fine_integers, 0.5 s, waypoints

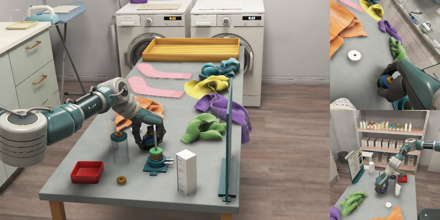R 584 1 17, 0 -1 -100, 85 53 0, 26, tips 15 25 124, 24 66 125, 7 67 125, -10 42 56, -22 42 51. Base. Camera 654 -1122 629, -1 91 -41, 100 -1 -5
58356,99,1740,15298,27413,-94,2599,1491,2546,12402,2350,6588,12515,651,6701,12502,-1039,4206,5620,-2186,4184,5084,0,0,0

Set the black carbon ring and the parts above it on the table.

58329,157,1553,15291,27406,-90,2705,1495,2426,12403,2364,6684,12510,651,6805,12499,-1061,4225,5612,-2119,4117,5094,-1,0,1
